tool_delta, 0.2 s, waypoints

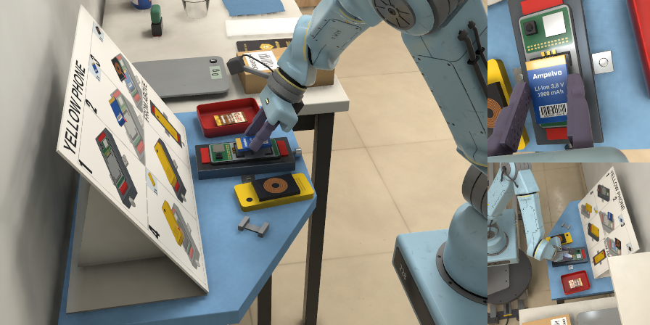R 5 583 873, -57 81 -16, -14 9 99, 37. Camera 633, -1 60 80, 100 2 0

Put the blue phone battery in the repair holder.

R499500501499500501463
